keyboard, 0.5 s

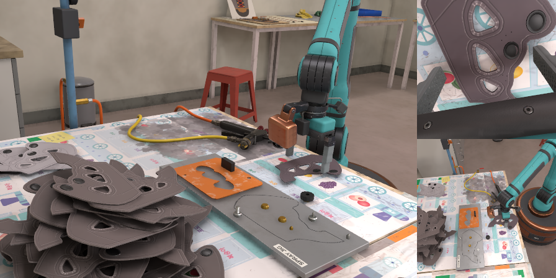R 269 441 1032, 0 100 1, 58 0 -81, 110. Base. Camera 464, 1 36 93, 100 -4 0

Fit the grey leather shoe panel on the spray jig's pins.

> f7 w1
